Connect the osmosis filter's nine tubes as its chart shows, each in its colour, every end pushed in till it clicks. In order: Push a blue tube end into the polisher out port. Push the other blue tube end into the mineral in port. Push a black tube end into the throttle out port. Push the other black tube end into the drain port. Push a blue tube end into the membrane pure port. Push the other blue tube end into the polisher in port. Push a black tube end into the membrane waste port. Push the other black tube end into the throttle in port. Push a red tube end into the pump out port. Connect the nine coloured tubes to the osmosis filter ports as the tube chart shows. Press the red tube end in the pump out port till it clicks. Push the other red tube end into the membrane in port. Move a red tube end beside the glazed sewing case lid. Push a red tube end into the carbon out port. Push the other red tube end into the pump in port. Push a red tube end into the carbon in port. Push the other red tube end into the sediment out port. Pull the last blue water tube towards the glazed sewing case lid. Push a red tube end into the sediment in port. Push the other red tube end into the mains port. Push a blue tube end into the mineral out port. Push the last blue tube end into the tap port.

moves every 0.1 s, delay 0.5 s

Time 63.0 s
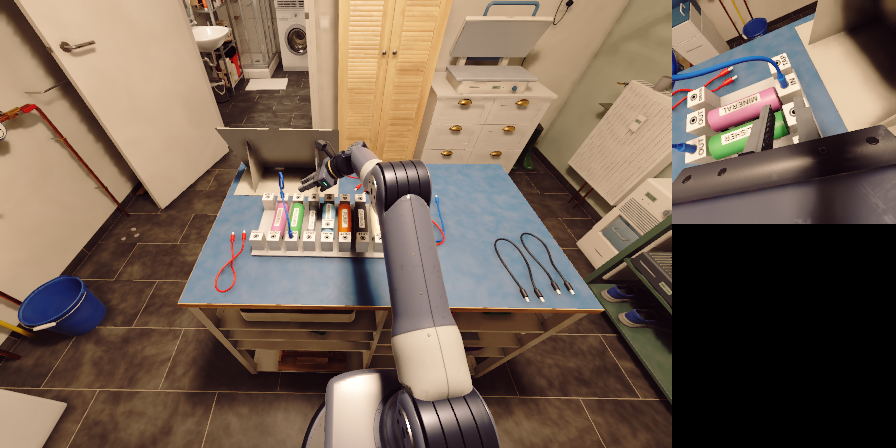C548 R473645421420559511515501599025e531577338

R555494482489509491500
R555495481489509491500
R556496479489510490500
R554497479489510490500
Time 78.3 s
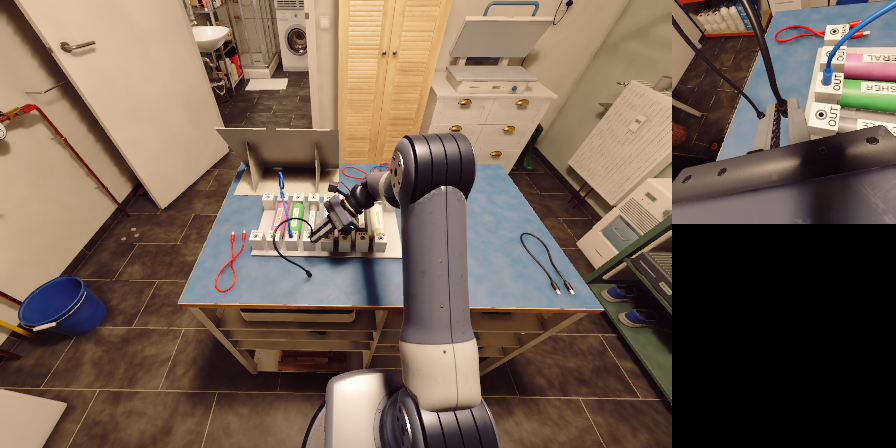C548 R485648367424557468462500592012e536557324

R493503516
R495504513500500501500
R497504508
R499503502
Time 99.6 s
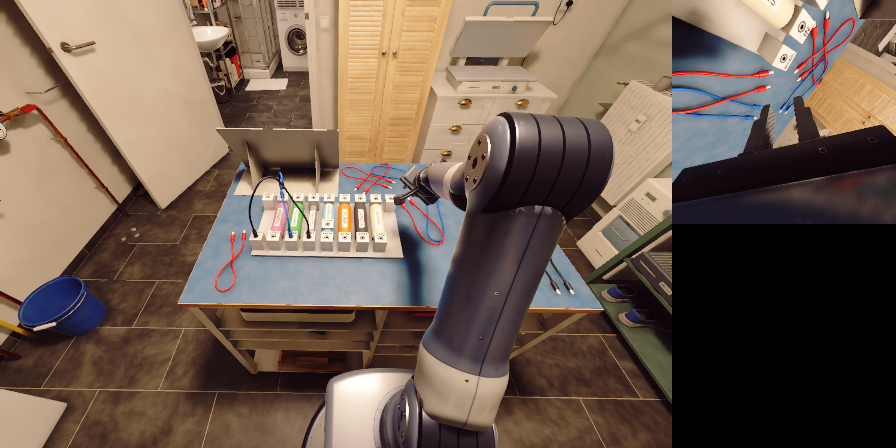C548 R562638409498573568425454547025e551541304

R527526525497489487500
R525527522497490489500
R520526517497492491500
R514524512498494494500
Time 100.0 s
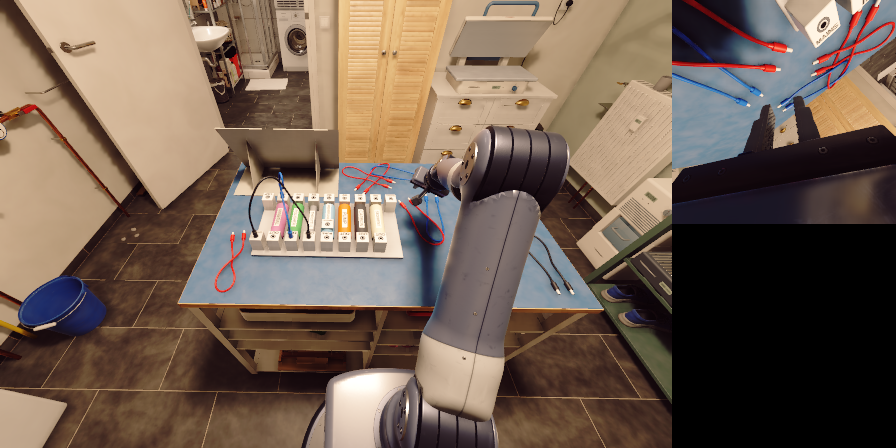C548 R575647422501577564409474533025e558552318

R508517507499497496500
R504510503499499498500
R501504500
hold
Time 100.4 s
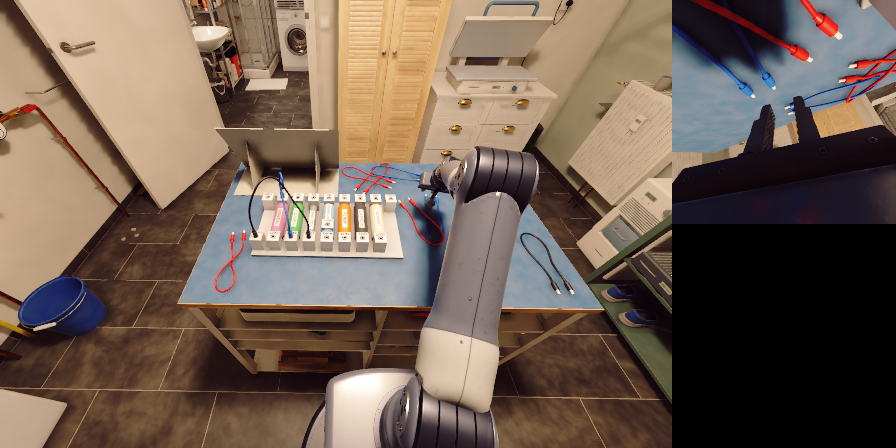C548 R587659433505580560402493517025e564567329

R500499499
hold
hold
hold
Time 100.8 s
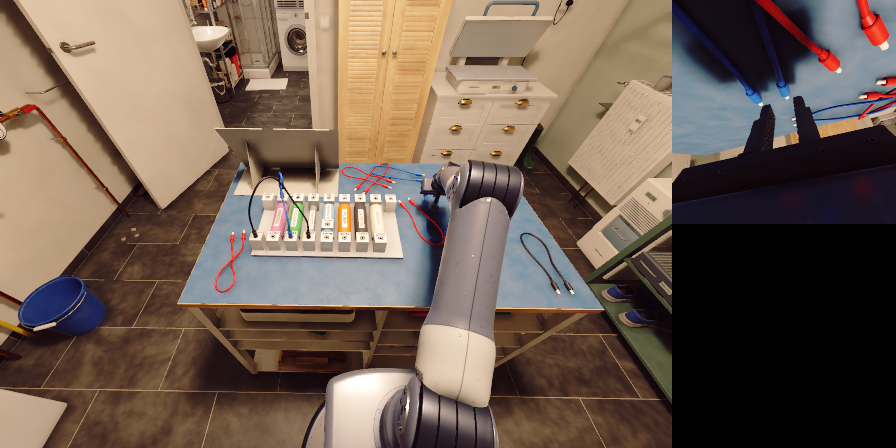C548 R591668437507581558401500512025e566575334

R499499499
hold
R499499499
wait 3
R506496499502501500500
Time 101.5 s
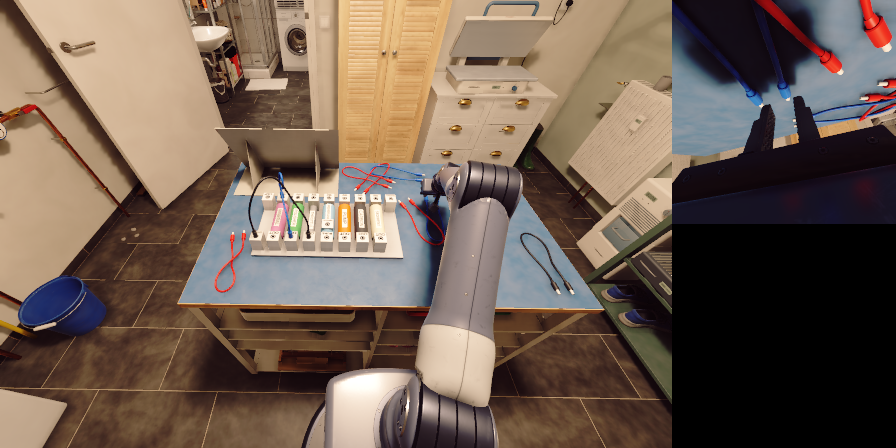C548 R591668437507581558401500512025e566575334

R512493499503503500500
R517495499503503499500
R518499500503502499500
R515503499
R511505499500501500500
R506503499
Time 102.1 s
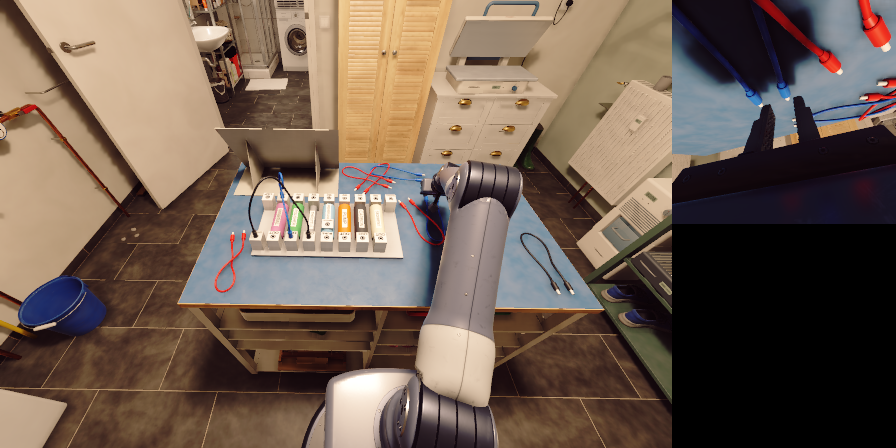C548 R592667437507580559401500512025e567575334

hold
hold
hold
R497503499
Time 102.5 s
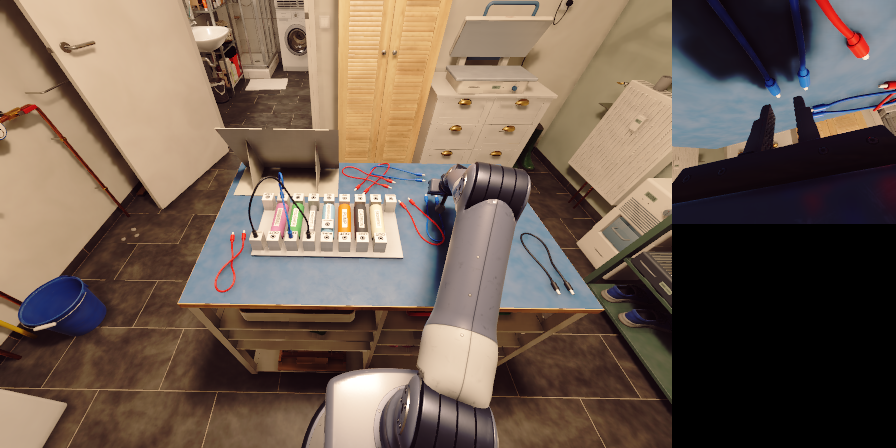C548 R599667437510578562401500515025e570576333

R494507500501499500500
R494509500
R496510499
R498509499
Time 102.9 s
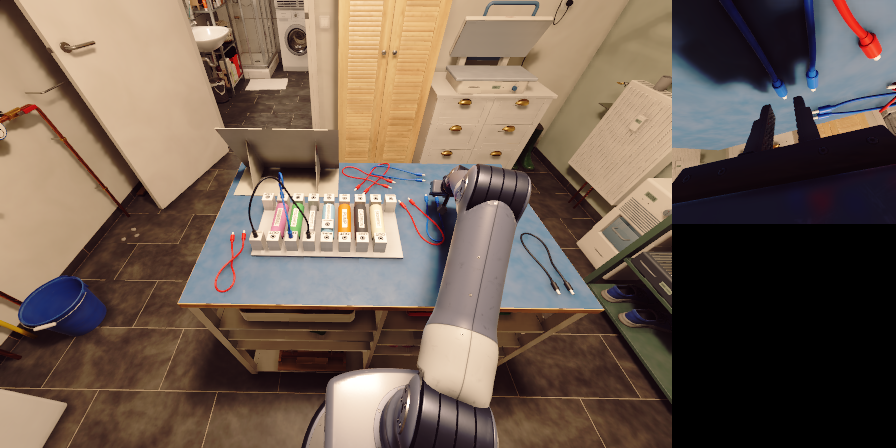C548 R600668437510578561401500516025e570577333

R499507499
R499508499
R500503499
hold
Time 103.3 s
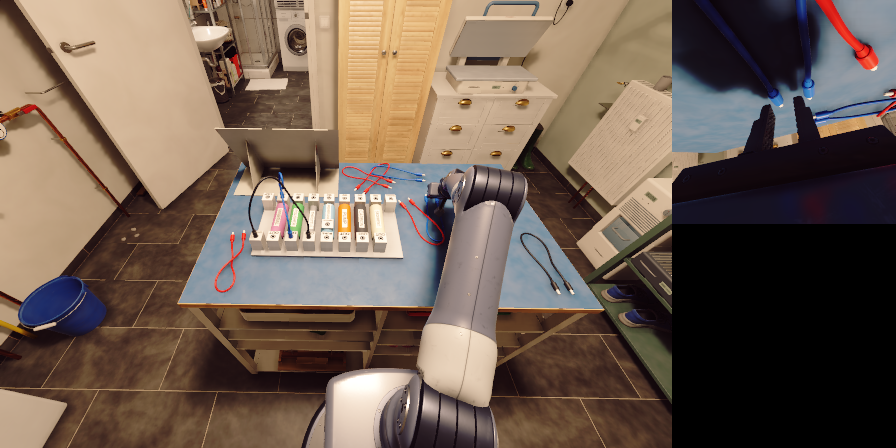C548 R598671438510578562401500515025e570578334

hold
R500500499500500501475
hold
R500499499500500500500
